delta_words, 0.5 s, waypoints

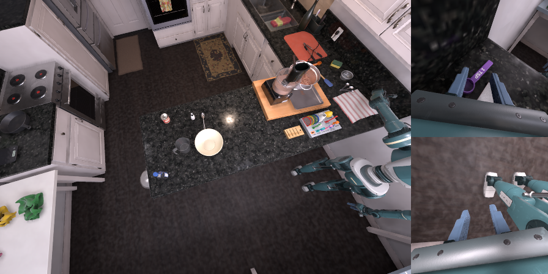R 1484 1695 -211, -19 96 20, -61 -28 74, 40. L 1652 1232 680, 61 57 -55, -67 0 -74, 44. Base. Camera 2173, -4 94 33, 100 4 0

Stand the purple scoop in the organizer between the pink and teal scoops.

R right 0 tipaway 0 L right 10 down 12 near 11 ccw 1 close 36 B500500500
